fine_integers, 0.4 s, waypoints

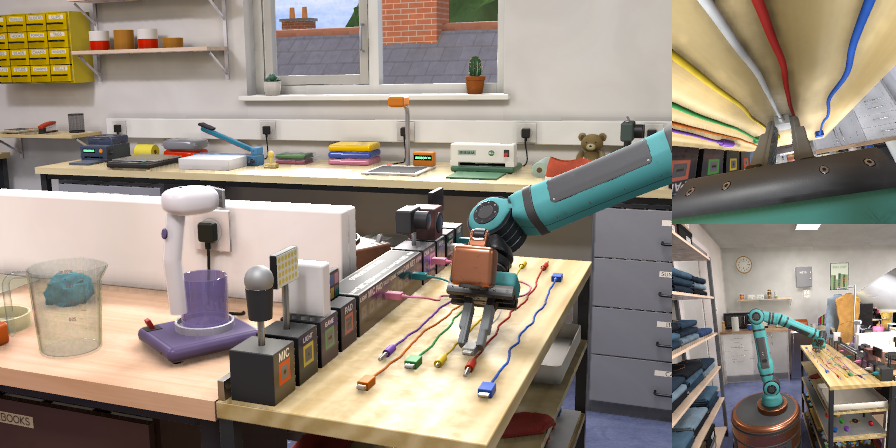R 410 299 18, -23 67 -71, -94 -33 0, 19. Base. Camera -344 1385 471, 68 -70 -19, -72 -69 -3
41025,29888,1816,-20807,14799,8603,1896,0,0,0

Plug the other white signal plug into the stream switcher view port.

41177,29707,2804,-20560,15053,8570,39,15,6,0
